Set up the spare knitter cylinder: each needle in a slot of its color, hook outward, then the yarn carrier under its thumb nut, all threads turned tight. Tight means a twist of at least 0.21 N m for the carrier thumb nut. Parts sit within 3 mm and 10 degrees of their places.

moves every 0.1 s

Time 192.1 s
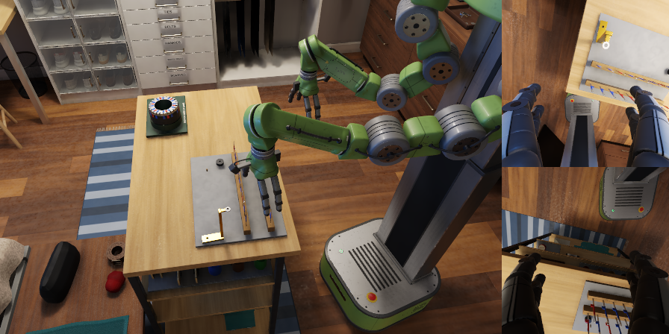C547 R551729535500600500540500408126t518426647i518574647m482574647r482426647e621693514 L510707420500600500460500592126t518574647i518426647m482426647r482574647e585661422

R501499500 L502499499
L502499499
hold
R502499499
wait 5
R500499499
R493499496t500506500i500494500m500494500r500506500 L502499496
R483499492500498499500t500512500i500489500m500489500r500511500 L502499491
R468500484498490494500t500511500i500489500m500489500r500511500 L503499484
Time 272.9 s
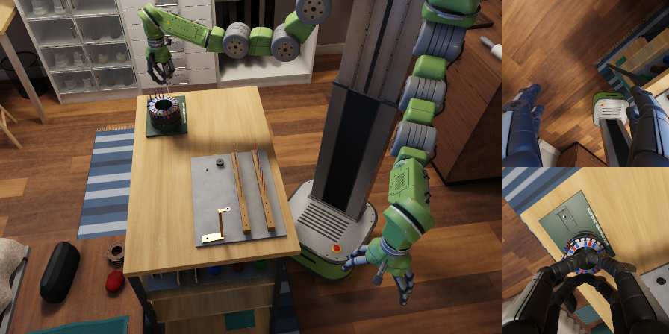C547 R415720570500600498594500465000t518496646i518507646m482504645r482494645e488674562 L579716359500600500418500557126t518574647i518426647m482426647r482574647e604669429

R498504505499500498500
R498505503
R498507502500500499500
R497508501
R497508500
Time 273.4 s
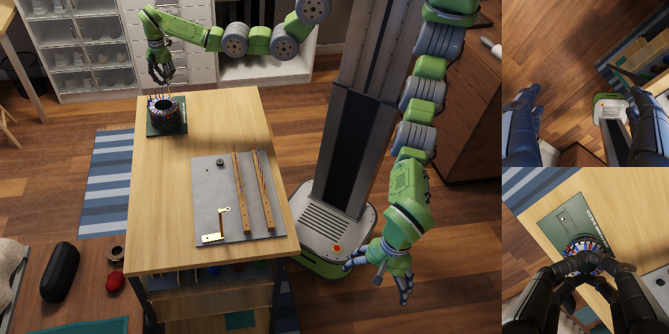C547 R415722572501600497594498465000t518496646i518507646m482504645r482494645e487674563 L579716359500600500418500557126t518574647i518426647m482426647r482574647e604669429

R498508499
R498507498
R497506499
R497504499
hold
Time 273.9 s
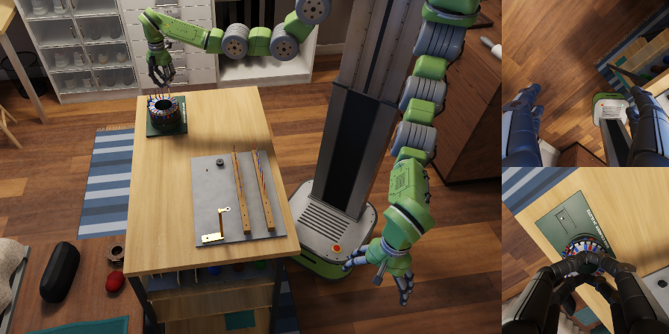C547 R415724571501600497594498465000t518496646i518507646m482504645r482494645e487675563 L579716359500600500418500557126t518574647i518426647m482426647r482574647e604669429

hold
Rt500525484i500462473
hold
R497502500
hold
hold
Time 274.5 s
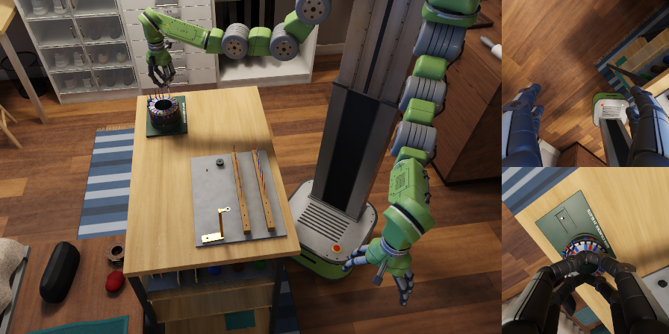C547 R415724571501600497594498465000t518496646i518507646m482504645r482494645e487675563 L579716359500600500418500557126t518574647i518426647m482426647r482574647e604669429

R497503500
R497506500
R497509499
R498514499
R497517500
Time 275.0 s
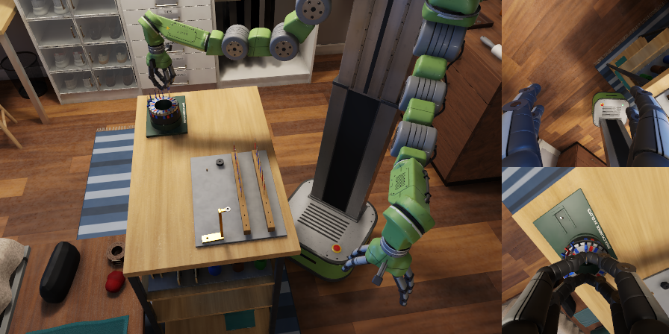C547 R414727571501600497594498465000t518496646i518507646m482504645r482494645e487676563 L579716359500600500418500557126t518574647i518426647m482426647r482574647e604669429

R498517500
R498514500
R498511499
R497507500t500519489i500470481m500473482r500527483
Rt500507497i500489495m500490495r500510495
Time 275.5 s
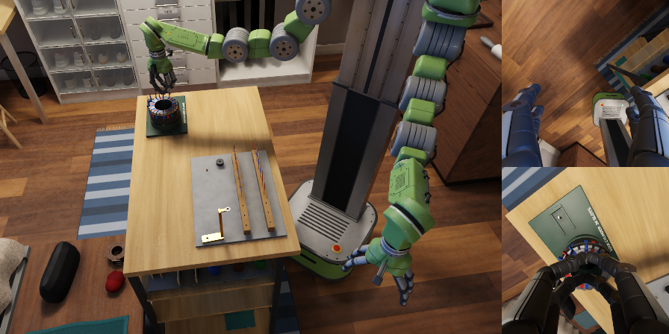C547 R414732571502600497594498465000t519496646i518508646m482504645r482494645e487679563 L579716359500600500418500557126t518574647i518426647m482426647r482574647e604669429

Rt500499500i500500501m500501500r500499500
Rt500499500i500501500m500501500r500499500
Rt500498500i500501500m500501500r500499500
Ri500501499m500501500r500499500
Rt500497499i500502499m500502499r500498499
Ri500502499r500500499
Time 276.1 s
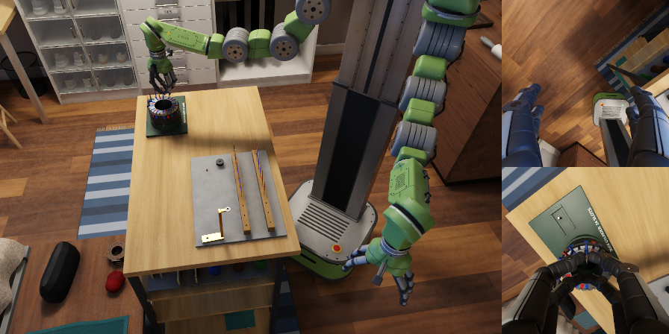C547 R414732571501600497594498465003t518493646i518511647m482507646r482491646e487679563 L579716359500600500418500557126t518574647i518426647m482426647r482574647e604669429

hold
Rt500498500i500500501m500502500r500499500
R498501499t500495501i500502500m500506501r500495501
R498494499t500495501i500503500m500506501
R500487496m500505501r500496501
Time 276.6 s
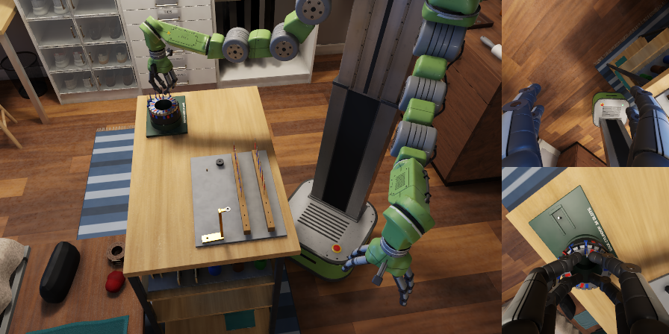C547 R414731571501600497594498465011t518487646i518513646m482512646r482488646e487678563 L579716359500600500418500557126t518574647i518426647m482426647r482574647e604669429

R509486484r500497501
R519491469500499499500t500499500
R530496455500497499500
R536500445501495500500
R539504441501493500500
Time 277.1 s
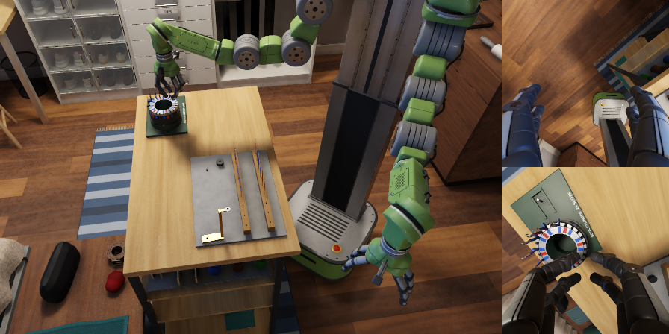C547 R426726553501600498595499469014t518485647i518515646m482514646r482485647e499683554 L579716359500600500418500557126t518574647i518426647m482426647r482574647e604669429

R540506440500491499500
R540507441500490499500
R540508441500491499500
R541509441500491499500
R541509441500490499500
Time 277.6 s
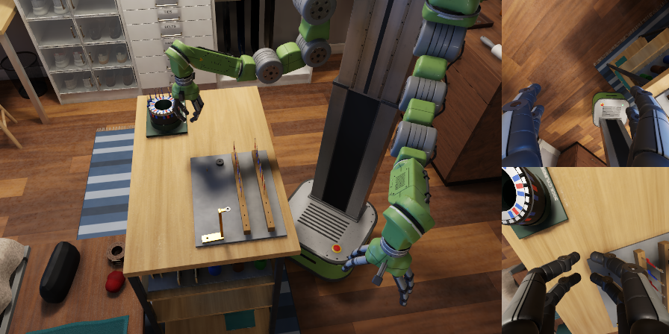C547 R447729522500600499599500485014t518485647i518515646m482514646r482485647e515689544 L579716359500600500418500557126t518574647i518426647m482426647r482574647e604669429

R540509441500490499500
R540509441499491499500
R541509441499491499500
R541508441500491500500
R541509441500491500500
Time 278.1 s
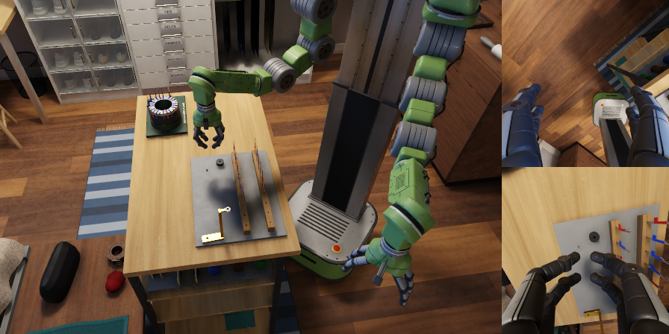C547 R468732491500600500600500502014t518485647i518515646m482514646r482485647e525693536 L579716359500600500418500557126t518574647i518426647m482426647r482574647e604669429

R540509441499491500500
R540509442499492499500
R539508443499493500500
R535507448499495500500
R529506456
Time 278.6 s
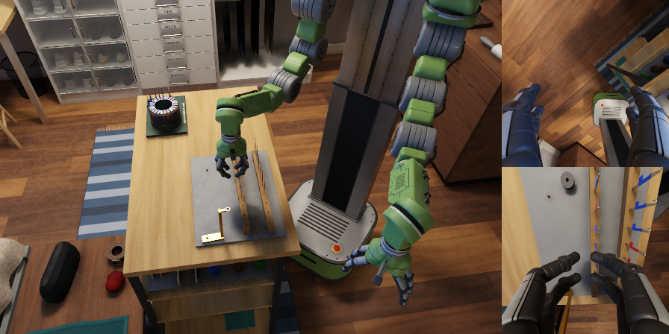C547 R488736461499600500599501515014t518485647i518515646m482514646r482485647e528694523 L579716359500600500418500557126t518574647i518426647m482426647r482574647e604669429

R519505470
R511504481
R504502491
hold
hold
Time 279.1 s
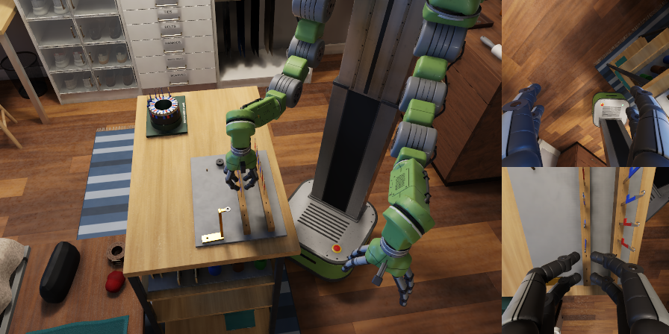C547 R495737452500600500599501515014t518485647i518515646m482514646r482485647e529694517 L579716359500600500418500557126t518574647i518426647m482426647r482574647e604669429

hold
hold
hold
R499501499
hold
R499501499
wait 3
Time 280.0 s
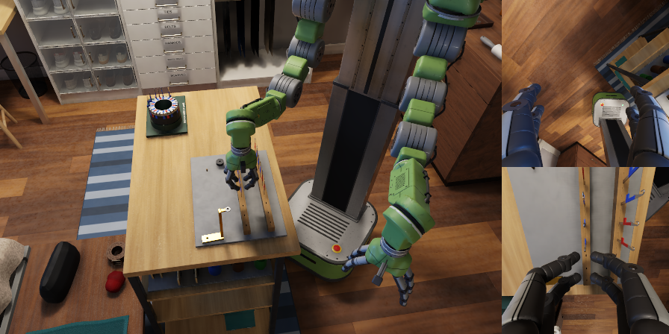C547 R495736451500600499599500515014t518485647i518515646m482514646r482485647e529694517 L579716359500600500418500557126t518574647i518426647m482426647r482574647e604669429

R499512500
R499522501
R499524502501499499500
R498517501t500503500i500498500m500498500r500503500
R499510500500500500500t500505500i500496500m500496500r500505500
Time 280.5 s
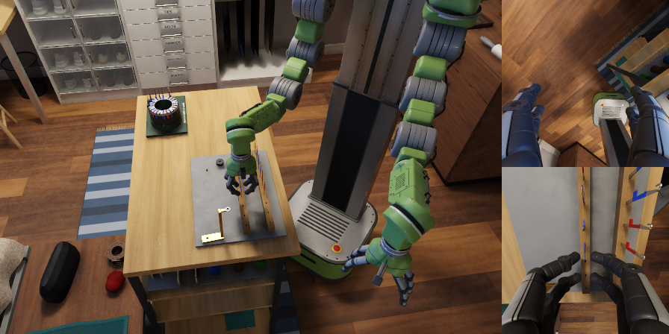C547 R495744452501600500599499516013t518486647i518515646m482514646r482485647e529697518 L579716359500600500418500557126t518574647i518426647m482426647r482574647e604669429

Rt500505500m500496500r500505500
R499502500t500505500i500496500m500496500r500506500
Rt500505500i500496500m500496500r500506500
Rt500505500i500496500m500496500r500506500
Ri500496500m500495500
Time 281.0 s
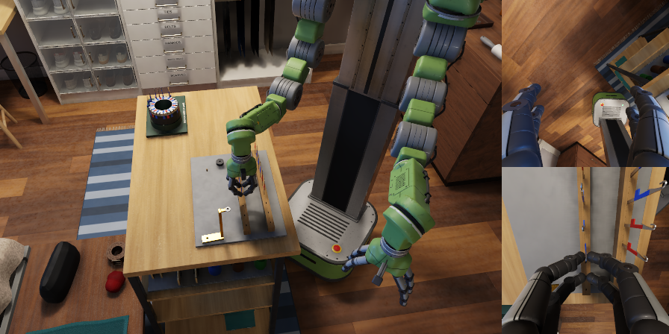C547 R495745452500600500599500516000t518494647i518510647m482509647r482494647e529698518 L579716359500600500418500557126t518574647i518426647m482426647r482574647e604669429

R499500500t500501500i500498500m500499500r500502499
R499499500t500510494i500484492m500485492r500516491
R498495499t500520488i500471482m500472482r500529481
R498489499t500526483i500463474m500464474r500537473
R498482499r500536474
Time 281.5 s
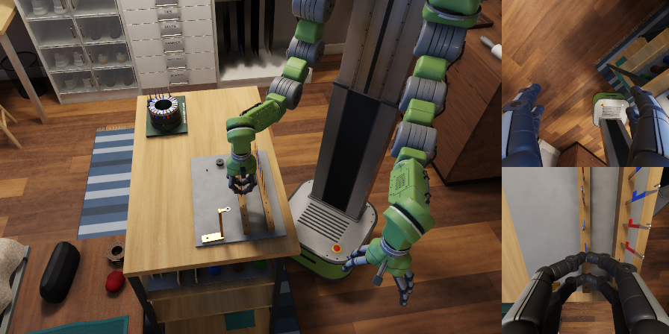C547 R495742452500600500599500516000t519496646i518507646m482506645r482496646e529697518 L579716359500600500418500557126t518574647i518426647m482426647r482574647e604669429

R498477501m500466476
R494473506i500465476
R488473515501501500500
R476478531501504499500
R465484546500508499500
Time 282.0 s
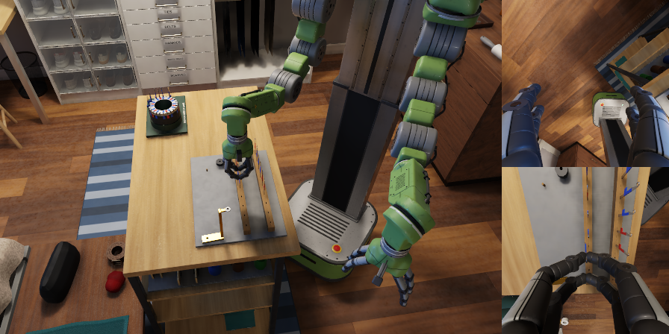C547 R490728459500600500599500513000t519496645i518508646m482506645r482497646e528690521 L579716358500600500418500557126t518574647i518426647m482426647r482574647e604669429

R458490554500513500500
R455493558501517500500
R454495559501519500500
R455496558501519500500
R455497558501520500500
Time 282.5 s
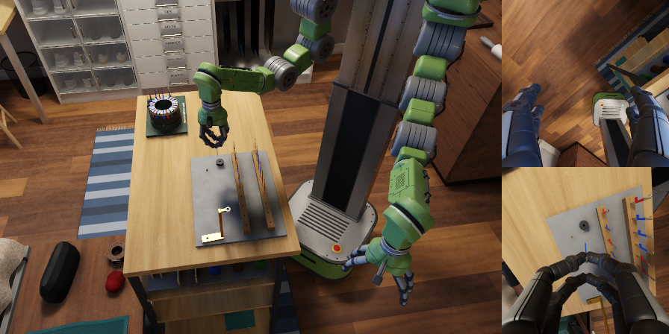C547 R469723490500600499599500484000t519496645i518507646m482506645r482497646e524688535 L579716359500600500418500557126t518574647i518426647m482426647r482574647e604669429

R455497558501520500500
R454497560501520500500
R454496560500519500500
R454496560500519501500
R455497560501520501500
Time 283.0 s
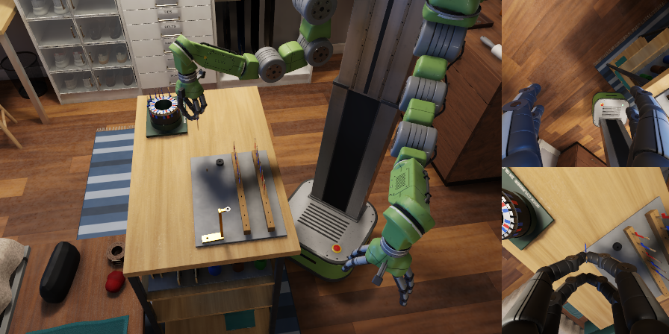C547 R448720521500600498587499451000t519496645i518507646m482506645r482497646e514686544 L579716359500600500418500557126t518574647i518426647m482426647r482574647e604669429

R455497560501520501500
R455497560501519501500
R455497560501517500500
R456498559501515500500
R460499552501510501500
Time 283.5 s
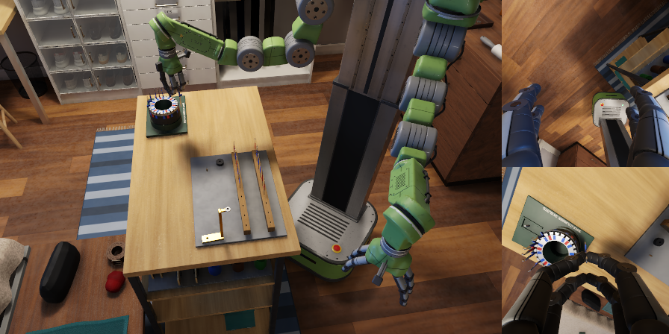C547 R427718553500600499567499426000t519496645i518507646m482506645r482497646e497681554 L579716359500600500418500557126t518574647i518426647m482426647r482574647e604669429

R467501543
R478505528
R488508514500501501500
R494507505
hold
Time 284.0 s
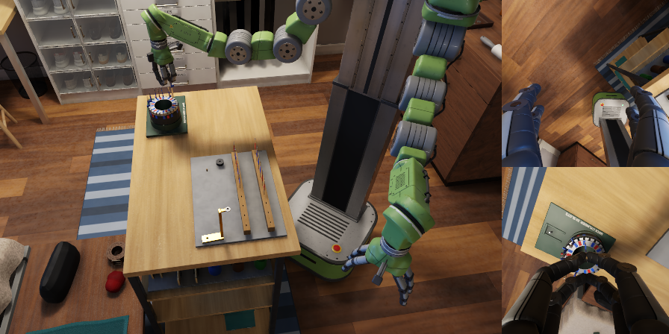C547 R418719567499600498564499423000t519496645i518507646m482506645r482497646e490679560 L579716359500600500418500557126t518574647i518426647m482426647r482574647e604669429

hold
hold
hold
hold
R497503500
Rt500524485i500464475
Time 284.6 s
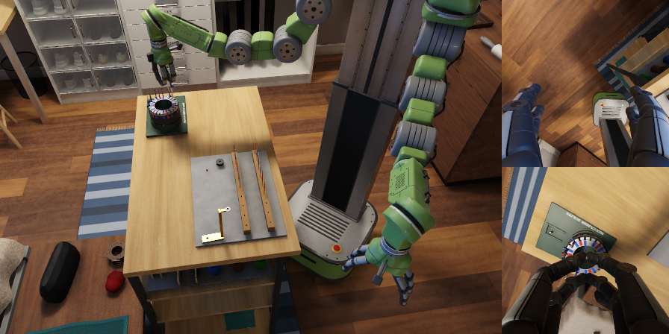C547 R418719567499600499564500423000t519496645i518507646m482506645r482497646e490680560 L579716359500600500418500557126t518574647i518426647m482426647r482574647e604669429

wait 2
R498503501
R499504502
R500505504499500499500
R501504504499500498500
R500505503
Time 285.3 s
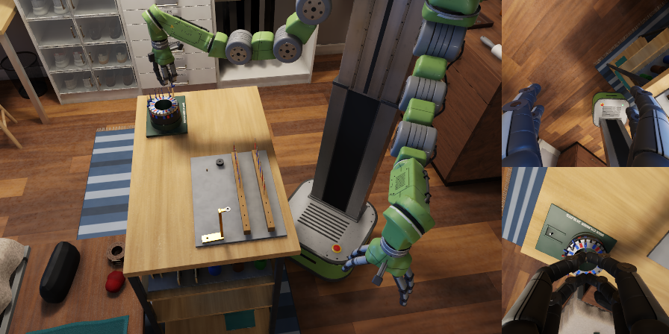C547 R419720568500600498564498423000t519496645i518507646m482506645r482497646e490680561 L579716359500600500418500557126t518574647i518426647m482426647r482574647e604669429

R499507501
R498508501
R498508500
R497508500
R497507499
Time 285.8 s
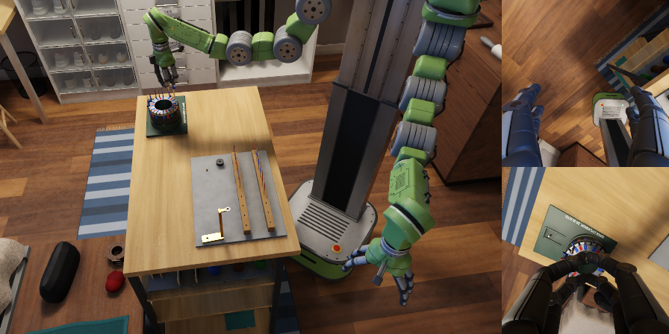C547 R419723569501600498564498423000t519496645i518507646m482506645r482497646e490681562 L579716359500600500418500557126t518574647i518426647m482426647r482574647e604669429

R497506499
hold
hold
R497505499
R497509499
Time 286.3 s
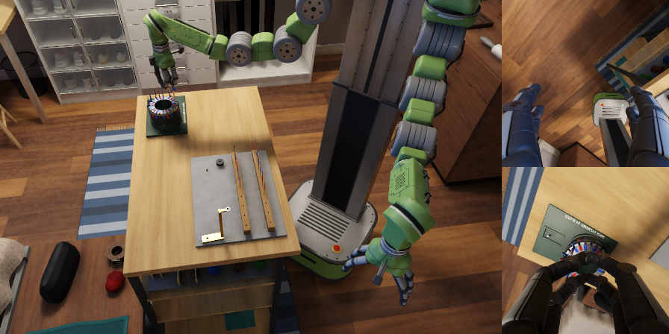C547 R419725569501600498564498423000t519496645i518507646m482506645r482497646e490682561 L579716359500600500418500557126t518574647i518426647m482426647r482574647e604669429

R497514499
R497518500
R498518500
R498515500
R498511500
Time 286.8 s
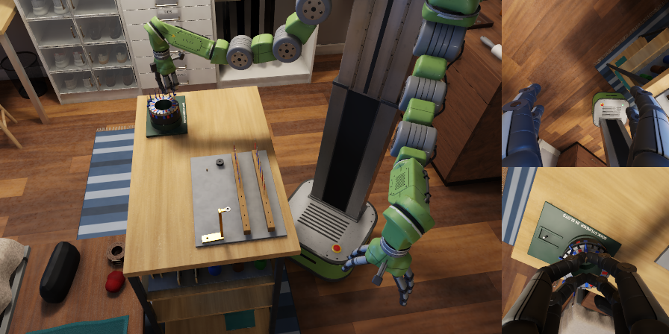C547 R419731568501600498564498423000t519496645i518507646m482506645r482497646e491686561 L579716359500600500418500557126t518574647i518426647m482426647r482574647e604669429

R498507500t500518489i500471482m500473483r500528482
Rt500506497i500489495m500490495r500510495
Rt500499500i500501500m500501500r500499500
Rt500499500m500501500r500499500
Rt500499500i500502500m500501500r500499500
Rt500498500i500502500m500501500r500499500
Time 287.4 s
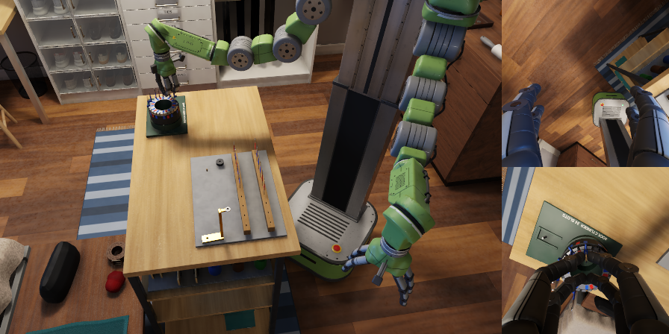C547 R419733569501600498564498423001t518493646i518510646m482509646r482494646e491686561 L579716359500600500418500557126t518574647i518426647m482426647r482574647e604669429

Rt500498499r500498499
hold
Rt500498500m500501500r500496500
Rt500498501m500502500
R497501500t500495501i500502500m500504500r500494501
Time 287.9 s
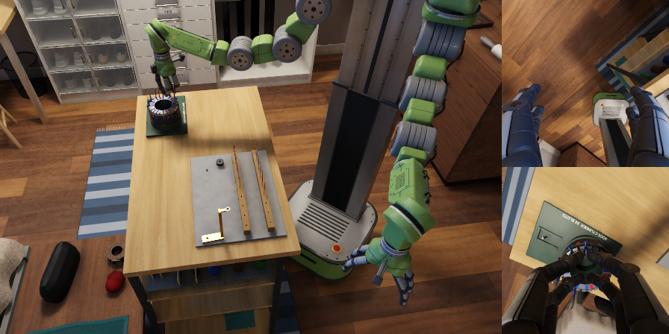C547 R419733569501600498564498423006t518490646i518511646m482510646r482490646e491686561 L579716359500600500418500557126t518574647i518426647m482426647r482574647e604669429

R498494499t500495501i500504501m500505501r500495501
R501486497i500503500
R511486485500499500500t500498500i500502500r500498500
R523490470500497500500m500501500
R535497456500493499500
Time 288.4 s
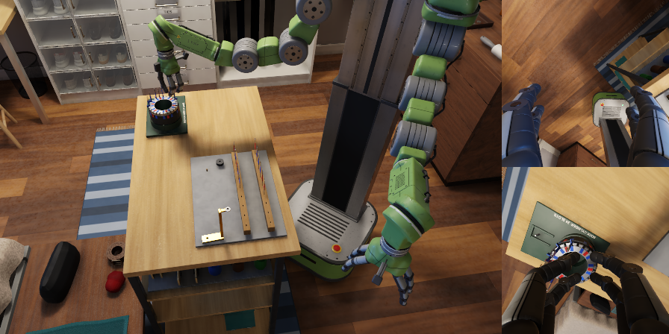C547 R426726560500600498566499425014t518485646i518515646m482514647r482486646e496686558 L579716359500600500418500557126t518574647i518426647m482426647r482574647e604669429

R543501447500489499500
R547505444500485499500
R547507444500483499500
R547509444500482499500
R548509444500481499500
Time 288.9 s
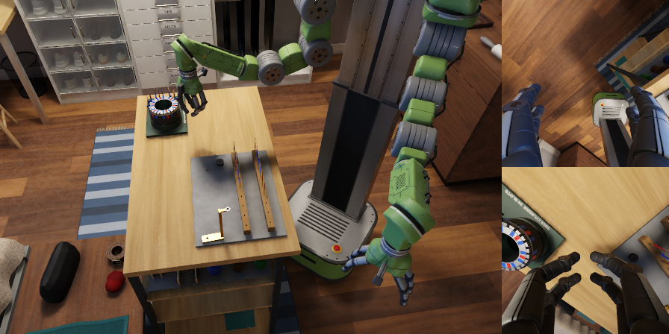C547 R450728530500600499584500446014t518485646i518515647m482515647r482485646e517692548 L579716359500600500418500557126t518574647i518426647m482426647r482574647e604669429

R548509444500481499500
R549509443500481499500
R549509443500481499500
R549508444500481499500
R549509444500481499500
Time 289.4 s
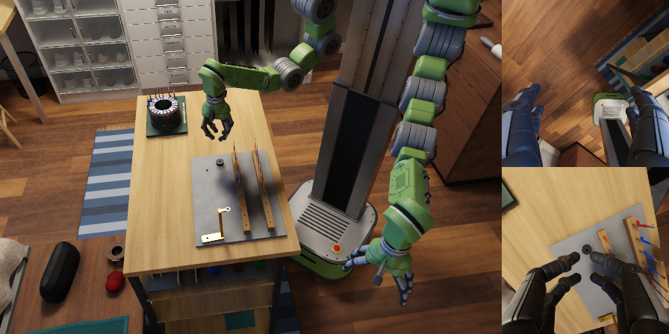C547 R475731501500600500597500478014t518485646i518515647m482515647r482485646e531696543 L579716359500600500418500557126t518574647i518426647m482426647r482574647e604669429

R549509445500481499500
R549508444499481499500
R549508445499481499500
R549508445499483499500
R548508446500486499500
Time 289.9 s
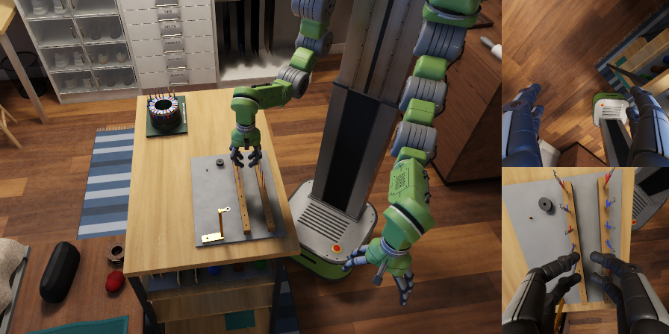C547 R500735471500600501600500509014t518485646i518515647m482515647r482485646e536698535 L579716359500600500418500557126t518574647i518426647m482426647r482574647e604669429

R543507451500491499500
R535506459499496499500
R524505471
R514504482499499500500
R506502491
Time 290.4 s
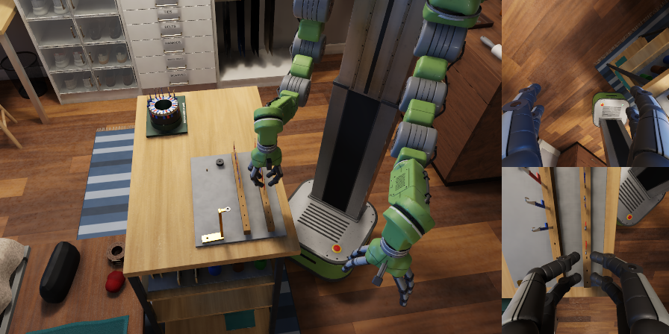C547 R514737455499600501599500516014t518485646i518515647m482515647r482485646e538699524 L579716358500600500418500557126t518574647i518426647m482426647r482574647e604669429

hold
Re504479507
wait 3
R499501499
hold
hold
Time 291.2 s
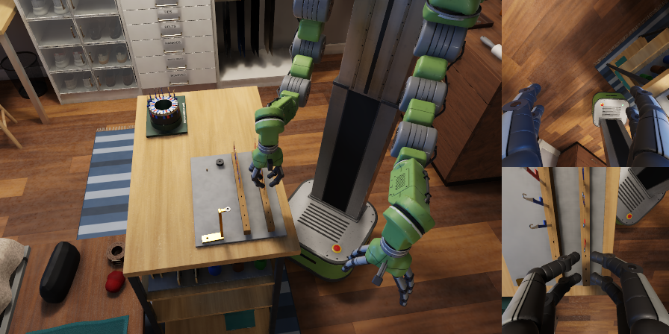C547 R515737455500600500599500516014t518485646i518515647m482515647r482485646e538699523 L579716359500600500418500557126t518574647i518426647m482426647r482574647e604669429

R499501500
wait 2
R499512500
R498522501500500499500e503508505
R498523501e503507506
R498516501t500502500i500497500m500497500r500502500
